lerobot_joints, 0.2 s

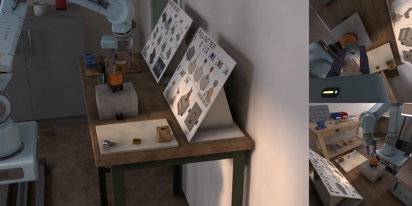R joints -15 15 -14 102 4 69 79, 527 89 208, 11 28 -95, 96 -29 2, 38. Torso joints 457. Camera 308 -1646 801, 16 90 -40, 98 -19 -2
{"j1.pos": -15.3, "j2.pos": 15.2, "j3.pos": -13.6, "j4.pos": 101.5, "j5.pos": 4.2, "j6.pos": 69.1, "j7.pos": 79.0, "grip.pos": 53, "t1.pos": 457.0}

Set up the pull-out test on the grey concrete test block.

{"j1.pos": -17.7, "j2.pos": 12.0, "j3.pos": -15.1, "j4.pos": 105.9, "j5.pos": 6.5, "j6.pos": 63.9, "j7.pos": 89.1, "grip.pos": 0, "t1.pos": 457.0}
